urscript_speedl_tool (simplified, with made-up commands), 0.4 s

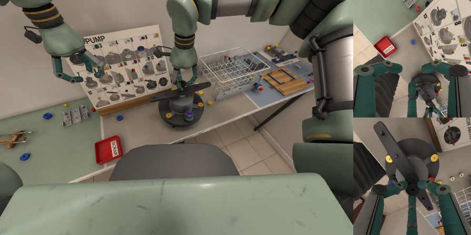R 24 335 380, 0 100 0, 63 0 78, 25, tips 0 -20 146, 18 10 146, -18 11 146. L -294 266 334, 1 100 0, -34 1 94, 44, tips 0 30 132, 26 -15 132, -26 -15 132. Base. Camera 557, 0 85 53, 100 0 0

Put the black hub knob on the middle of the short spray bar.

right: speedl(in_tool([-0.001, -0.003, 0.020, 0.01, 0.01, 0.00]), a=5)
right: rq_move(237)
right: set_thumb([0.000, 0.000, 0.000])
right: set_index([0.000, 0.000, 0.000])
right: set_middle([0.000, 0.000, 0.000])
left: speedl(in_tool([0.000, 0.000, 0.000, 0.00, 0.00, 0.00]), a=5)
left: rq_move(177)
left: set_thumb([0.000, 0.000, 0.000])
left: set_index([0.000, 0.000, 0.000])
left: set_middle([0.000, 0.000, 0.000])
set_base([0.000, 0.000, 0.000])
